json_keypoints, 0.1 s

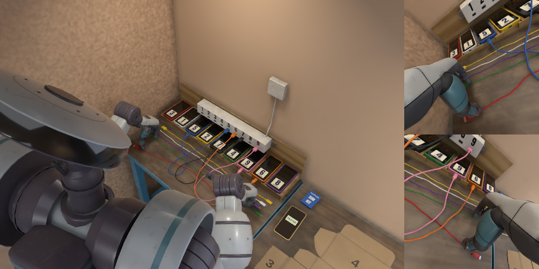R 489 -200 26, -15 2 -99, 87 -48 -14, 47, tips 22 12 152, 22 105 153, 9 54 93. L 660 311 26, -13 7 -99, -98 14 14, 46, tips 21 -12 153, 22 -103 154, 9 -54 93. Base. Camera -198 -361 1177, 62 29 -72, 41 -91 -1
{"right": {"points": [507.1, -202.1, 144.3, 460.3, -184.0, 30.3, 518.1, -215.8, 21.1], "thumb": [21.9, 12.5, 152.3], "index": [21.6, 104.6, 153.1], "middle": [8.7, 54.2, 92.5]}, "left": {"points": [675.0, 302.4, 145.0, 627.1, 315.1, 30.9, 691.9, 306.1, 21.7], "thumb": [21.3, -12.3, 152.6], "index": [21.6, -103.3, 153.9], "middle": [8.8, -54.3, 93.1]}, "base": [0.0, 0.0, 0.000]}

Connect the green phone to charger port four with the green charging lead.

{"right": {"points": [486.6, -192.8, 141.2, 439.7, -174.8, 27.5, 496.5, -206.1, 18.0], "thumb": [21.9, 12.4, 152.3], "index": [21.9, 102.6, 153.2], "middle": [8.7, 54.2, 92.1]}, "left": {"points": [656.4, 315.5, 144.2, 608.4, 328.2, 30.1, 673.2, 319.1, 20.9], "thumb": [21.4, -12.6, 152.5], "index": [21.7, -103.0, 153.9], "middle": [8.8, -54.3, 93.2]}}
